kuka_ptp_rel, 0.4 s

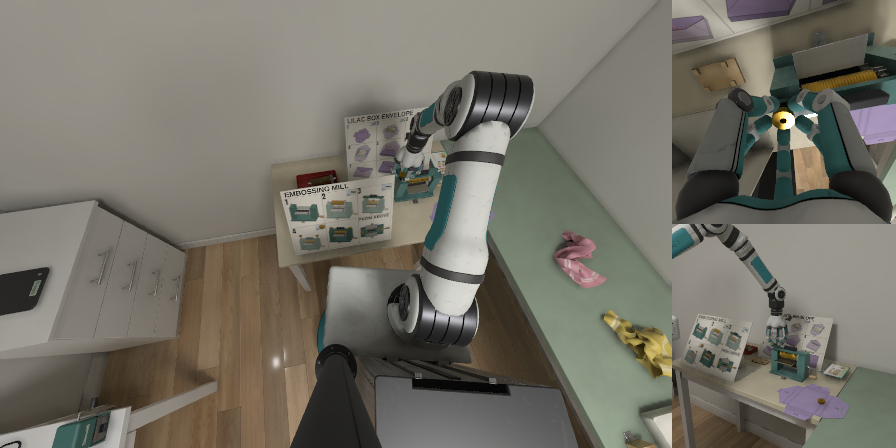R joints 6 46 92 0 42 137, 641 -61 152, 0 0 -100, -80 -60 0, 29, tips 0 -23 146, 22 -8 145, 14 18 145, -14 18 145, -22 -8 146. Torso joints 816. Base. Camera 6 190 921, 44 3 -90, 6 -100 0

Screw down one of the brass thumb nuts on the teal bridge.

PTP_REL {A1 -0.14, A2 -0.02, A3 -0.06, A4 -0.22, A5 0.18, A6 -44.86}
GRIP(40.1)
SET_thumb({thumb_x 0.0, thumb_y -0.9, thumb_z 0.5})
SET_middle({middle_x 0.0, middle_y 0.6, middle_z 0.5})
SET_ring({ring_x -0.4, ring_y 1.4, ring_z 1.0})
